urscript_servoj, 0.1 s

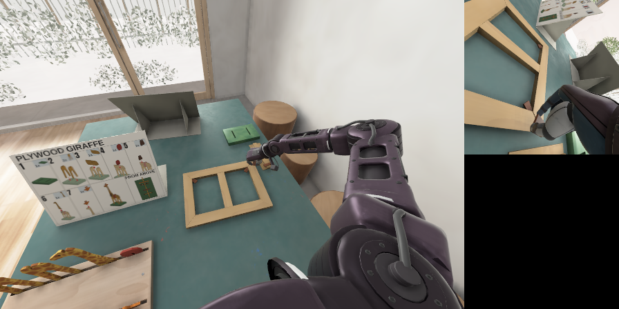R joints 83 64 -120 90 91 -19 -35, 499 -317 865, 15 -23 -96, 61 79 -10, 7, tips 13 25 105, 13 52 106, 6 37 59, -9 34 52, -18 33 47. Torso joints 727. Base. Head -24 48. Camera 123 -35 1447, 61 -27 -75, -41 -91 0
servoj([1.4522, 1.1190, -2.0972, 1.5668, 1.5921, -0.3394, -0.6045])
rq_move(234)
set_thumb([0.013, 0.025, 0.105])
set_index([0.013, 0.052, 0.106])
set_middle([0.006, 0.037, 0.059])
set_ring([-0.009, 0.034, 0.052])
set_little([-0.018, 0.033, 0.047])
set_torso([0.727])
set_base([0.000, 0.000, 0.0000])
set_head([-0.4205, 0.8395])

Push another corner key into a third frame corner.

servoj([1.4066, 1.1296, -2.0327, 1.5702, 1.7595, -0.3818, -0.8876])
rq_move(255)
set_thumb([0.013, 0.029, 0.104])
set_index([0.014, 0.048, 0.105])
set_middle([0.006, 0.036, 0.059])
set_little([-0.017, 0.033, 0.047])
set_base([0.000, 0.000, -0.0001])
set_head([-0.4175, 0.8395])
